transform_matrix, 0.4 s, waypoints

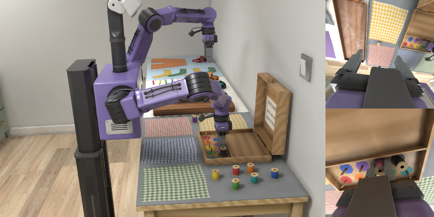R 476 -8 32, 0 0 -100, 0 -100 0, 26. L 469 368 358, 0 0 -100, 0 -100 0, 94. Base. Camera 230 -1493 762, -1 94 -34, 100 -1 -5
right matrix: 1.000 -0.002 -0.001 0.476 -0.002 -1.000 0.000 -0.008 -0.001 0.000 -1.000 0.032; gripper: 0.026
left matrix: 1.000 -0.001 0.000 0.469 -0.001 -1.000 0.000 0.368 0.000 0.000 -1.000 0.358; gripper: 0.094
base: 0.000 0.000 0.000

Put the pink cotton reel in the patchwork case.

right matrix: 1.000 -0.006 0.001 0.476 -0.006 -1.000 0.002 -0.008 0.001 -0.002 -1.000 0.028; gripper: 0.022
left matrix: 1.000 0.000 0.001 0.469 0.000 -1.000 0.000 0.368 0.001 0.000 -1.000 0.358
base: 0.000 0.000 -0.001
